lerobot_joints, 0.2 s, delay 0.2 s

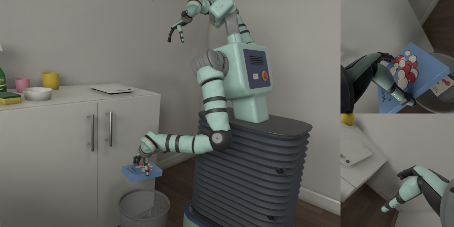R joints 160 45 -91 99 -107 101 -125, 467 35 1093, 0 0 -100, 100 0 0, 81, tips 13 -10 103, 18 89 104, 3 90 105. L joints -13 11 21 109 63 -62 -28, 316 374 488, -1 0 -100, -97 26 1, 81, tips 12 20 98, 18 -99 98, 4 -98 101. Torso joints 101. Camera -470 1090 1039, 64 -73 -25, -73 -68 7
{"right_j1.pos": 159.6, "right_j2.pos": 44.9, "right_j3.pos": -91.2, "right_j4.pos": 99.0, "right_j5.pos": -107.0, "right_j6.pos": 100.9, "right_j7.pos": -125.4, "right_grip.pos": 100, "right_thumb_x.pos": 12.6, "right_thumb_y.pos": -10.3, "right_thumb_z.pos": 103.3, "right_index_x.pos": 17.8, "right_index_y.pos": 89.0, "right_index_z.pos": 104.3, "right_middle_x.pos": 3.4, "right_middle_y.pos": 89.6, "right_middle_z.pos": 105.3, "left_j1.pos": -13.5, "left_j2.pos": 10.9, "left_j3.pos": 20.6, "left_j4.pos": 108.8, "left_j5.pos": 63.1, "left_j6.pos": -61.9, "left_j7.pos": -27.7, "left_grip.pos": 100, "left_thumb_x.pos": 12.3, "left_thumb_y.pos": 19.9, "left_thumb_z.pos": 98.1, "left_index_x.pos": 18.3, "left_index_y.pos": -98.6, "left_index_z.pos": 98.4, "left_middle_x.pos": 4.1, "left_middle_y.pos": -98.4, "left_middle_z.pos": 100.6, "t1.pos": 101.1}

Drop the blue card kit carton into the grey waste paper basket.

{"right_j1.pos": 159.6, "right_j2.pos": 44.9, "right_j3.pos": -91.2, "right_j4.pos": 99.0, "right_j5.pos": -107.0, "right_j6.pos": 100.9, "right_j7.pos": -125.3, "right_grip.pos": 100, "right_thumb_x.pos": 12.6, "right_thumb_y.pos": -10.3, "right_thumb_z.pos": 103.3, "right_index_x.pos": 17.8, "right_index_y.pos": 89.0, "right_index_z.pos": 104.3, "right_middle_x.pos": 3.4, "right_middle_y.pos": 89.6, "right_middle_z.pos": 105.3, "left_j1.pos": -9.1, "left_j2.pos": 13.1, "left_j3.pos": 8.9, "left_j4.pos": 89.7, "left_j5.pos": 58.2, "left_j6.pos": -39.8, "left_j7.pos": -37.3, "left_grip.pos": 100, "left_thumb_x.pos": 13.3, "left_thumb_y.pos": -5.1, "left_thumb_z.pos": 105.1, "left_index_x.pos": 17.2, "left_index_y.pos": -79.6, "left_index_z.pos": 104.3, "left_middle_x.pos": 4.3, "left_middle_y.pos": -87.3, "left_middle_z.pos": 103.0, "t1.pos": 101.4}
